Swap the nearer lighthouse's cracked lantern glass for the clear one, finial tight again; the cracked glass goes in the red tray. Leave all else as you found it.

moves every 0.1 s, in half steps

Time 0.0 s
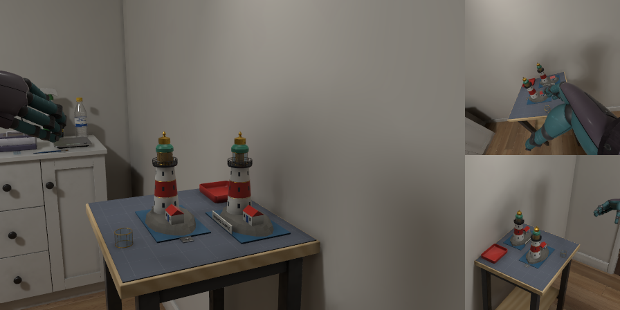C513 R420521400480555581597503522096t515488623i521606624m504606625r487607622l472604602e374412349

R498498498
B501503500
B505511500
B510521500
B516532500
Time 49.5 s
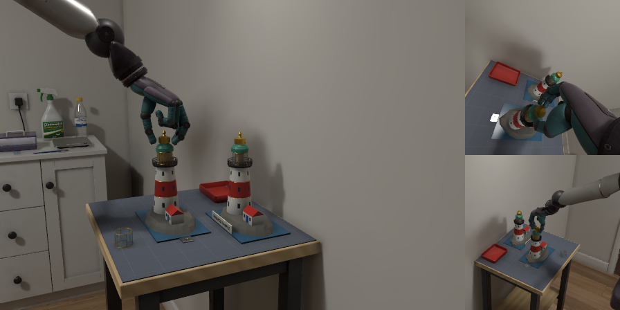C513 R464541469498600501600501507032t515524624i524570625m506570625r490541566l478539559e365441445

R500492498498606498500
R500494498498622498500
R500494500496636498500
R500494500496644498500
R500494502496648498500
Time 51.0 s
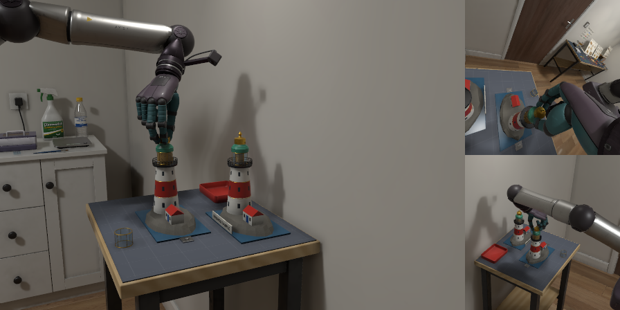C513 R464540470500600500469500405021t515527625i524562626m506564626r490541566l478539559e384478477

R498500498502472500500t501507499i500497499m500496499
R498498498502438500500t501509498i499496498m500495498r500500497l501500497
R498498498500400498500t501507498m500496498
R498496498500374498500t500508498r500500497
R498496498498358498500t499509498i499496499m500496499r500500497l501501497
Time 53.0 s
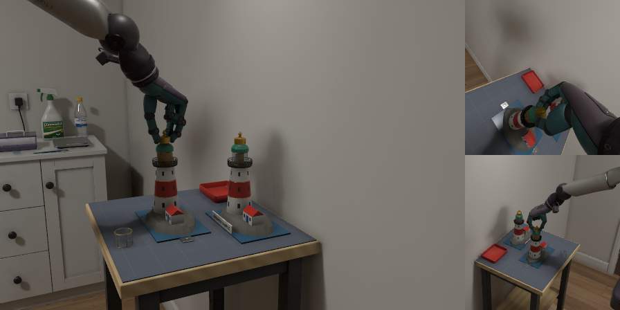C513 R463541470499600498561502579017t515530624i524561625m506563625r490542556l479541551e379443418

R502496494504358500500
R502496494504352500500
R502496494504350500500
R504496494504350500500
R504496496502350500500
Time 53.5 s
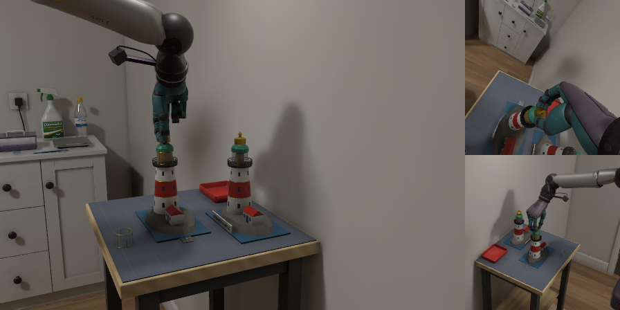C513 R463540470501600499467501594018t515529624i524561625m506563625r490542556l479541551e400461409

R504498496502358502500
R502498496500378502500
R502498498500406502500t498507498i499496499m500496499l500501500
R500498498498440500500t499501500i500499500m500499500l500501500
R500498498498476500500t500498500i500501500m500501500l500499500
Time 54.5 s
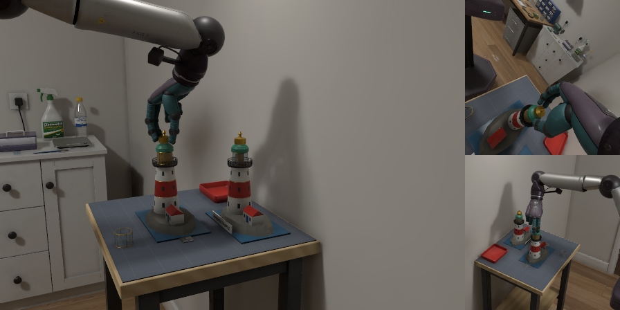C513 R464540470501600499431501573032t516524624i523570625m507570625r490541559l479539553e408470414

R498496496502646500500r500499503l500500503
R498498496502650500500i500499500r500500502l500500502
R498498496502650500500i500499500r499500502l500500502
R498500496502652500500r500500502
R498498494500646498500r500500502l500500502
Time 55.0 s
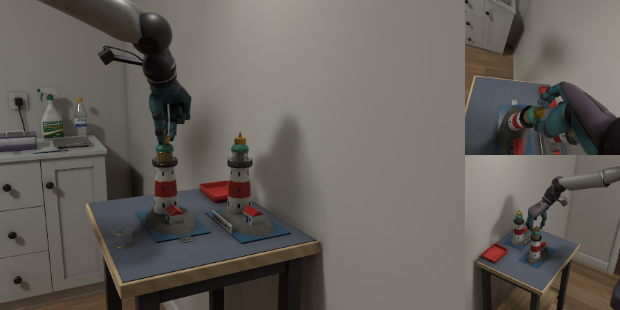C513 R464540470499600499525501597032t515523624i524570625m507570626r490541564l478539558e388450410

R498498494500630498500r500500502
R498496496500614498500r500500502
R500496496502602498500
R500496498502594496500
R498494500500590496500e440492613
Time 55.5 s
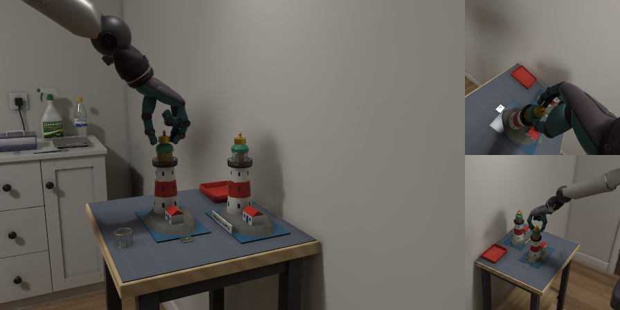C513 R464541469498600500587501549032t515523624i524570625m507570625r490541566l478539559e372441428

R498494500500588498500e444502613
R500494500500592498500e451514621
R500496498498596498500
R502494500498600498500
R502492500496612498500
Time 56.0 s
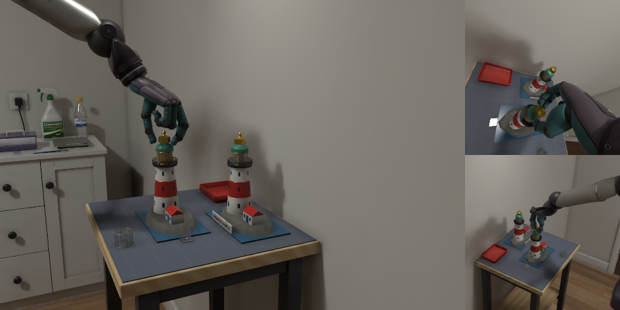C513 R464541469498600501599502489032t515523624i524570625m507570626r490541566l478539559e363443451

R500492498496628498500
R500492498496640498500
R498494500496648498500
R498496500498650498500
R498498500498650500500t500502500i500497500m500497500
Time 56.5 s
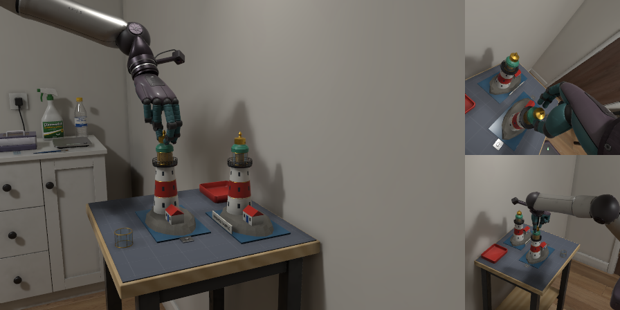C513 R464540469500600501550501413032t515523624i524570625m507570626r490541566l478539559e365461475

R496498500498642500500t500505500i500495500m500494500
R496500500498630502500i500495500
R494500500498596502500t500505500i500495500m500494500
R496500498498558504500t500504500i500495500m500494500
Rt500499500i500495500m500499500
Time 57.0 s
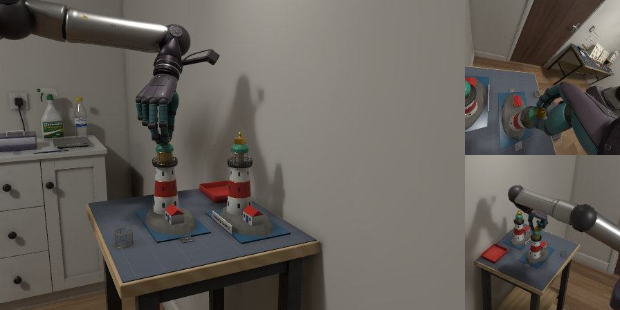C513 R464540470501600500473500404021t515528625i524563626m507564626r490541566l478539559e382477478

Rt500499500i500494500
Rt500502500i500498500m500498499
Rt501508498i499497498m499494498r500500499
R498500498502490500500t501509498i499497498r500500497l501500497
R498498498502458500500
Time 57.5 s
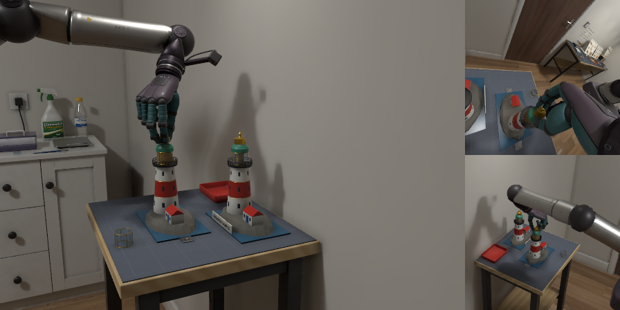C513 R464540470500600500470500404018t515528624i524561625m506562626r490541565l479539559e384478478

R498498498502422500500t501509498i499496499m500495498r500500497
R498498498500388498500t500510498i499495499m500494498r500500497l501500498
R498498498500368498500t500511497l500500498
R498498498498356498500t499512497i499494498m500494498r500500497l500500498
R498498498498352498500t499514496i499494498m500494497r500500497l500500498
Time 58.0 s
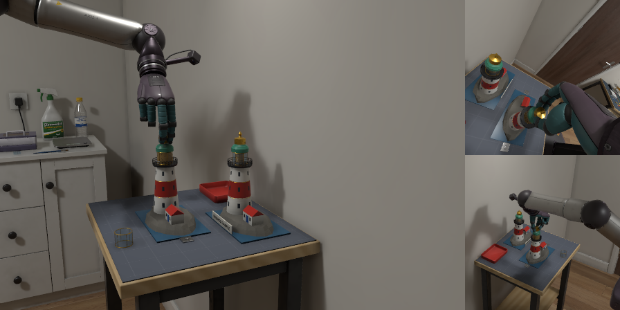C513 R464540470500600501539501408017t516528625i524560625m506561625r490540561l479539555e367464477

R496498498498350498500l500501498
R496498496500354498500m500494498r500501497l500501498
R496498496500366498500
R496498496500380498500
R496498496500392498500r499501499l500501499
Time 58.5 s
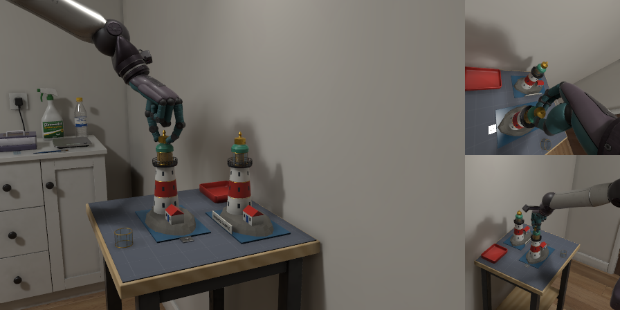C513 R464540470498600500598502479017t516529624i524560625m506561625r491541557l479540552e362445456

R496498496502400498500e539464367
R498498494502406498500
R498498494502410496500t498513496r500501499l500501499e547490383
R498498494502412498500
R498498494502410498500
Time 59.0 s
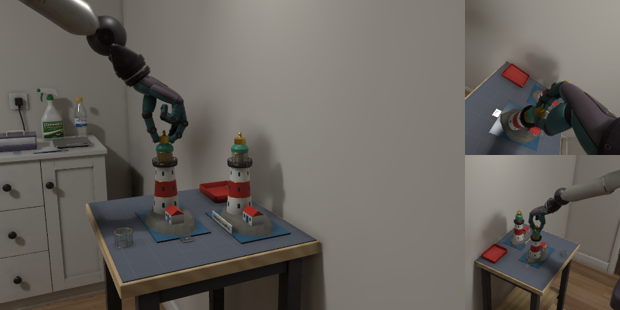C513 R464540470499600499590501543017t516530624i524561625m506562626r490543556l478542551e370440431

R500498494502410498500
R500498494502398500500
R500496494502380500500
R502496496504364500500
R502496494504354500500e609586444
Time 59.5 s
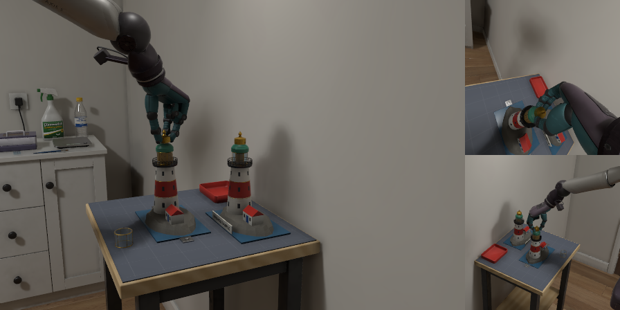C513 R463540470500600498538502592017t515529624i524561625m506562626r490543556l478542551e385447412

R502496494504352502500
R502496494502350502500
R502498494502350502500t498513497m500493497
R502498496502350500500
R502498496502366502500
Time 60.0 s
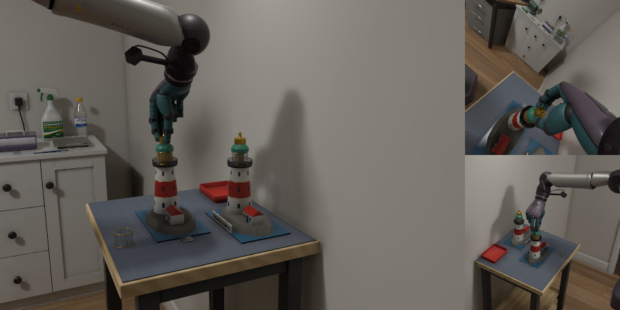C513 R463540470501600500441500581017t515529624i524561625m506562626r490543556l478542551e406467412

R502498496500388502500t497512496
R500498496498420502500t498505499i499497499m500497499
R500498498t500499500i500499500m500499500
R500498498498492500500t500497500i500502500m500502500
R500498498500530500500t500495500i500504500m500504500
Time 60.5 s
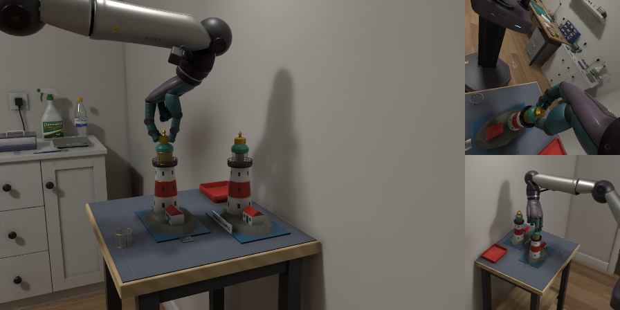C513 R464540470500600500409500540020t515528625i524563626m506563626r490543556l478542551e413478422

R500498496500570500500t500493499i500508499m500508499r500499502l500499502
R498498496500606500500t500496500i499508499r500499504l500499503
R498496496500630500500t500499500i500505500m500504500r500497505l501498506
R498496496502644500500i500501500r500499506l501499503
R498496496502650500500m500499500
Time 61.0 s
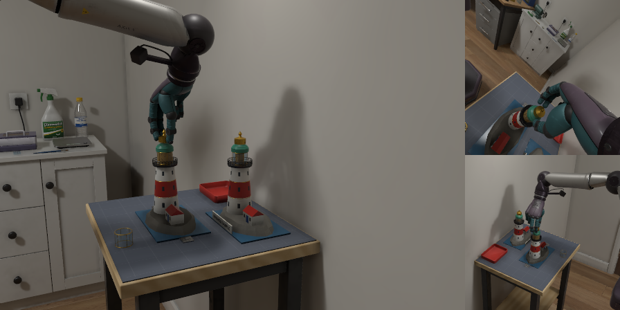C513 R464540470500600499453501588033t515523624i524571625m506571626r490540561l478540556e404465410

R498498496502652500500r500500504l500500502
R498498496502652500500r500500502e386398518
R498500496502650498500r500500502
R498498496502640498500l500500502
R498498494502624498500r500500501
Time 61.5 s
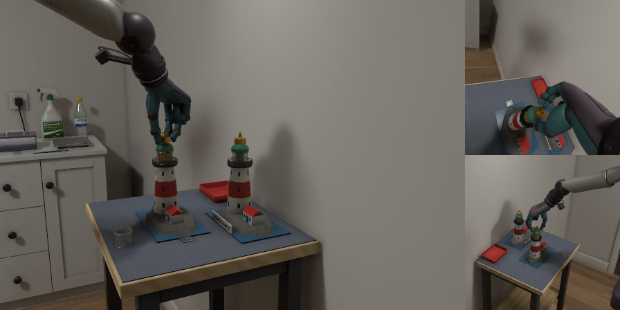C513 R464541470499600499551501586031t515524624i524570625m506570625r490540565l478540558e383445414

R498496496500608498500
R498496498500598498500l501499501
R498494500500592498500e436486613
R500492500500590496500e442496611
R500494498500590498500e448506611
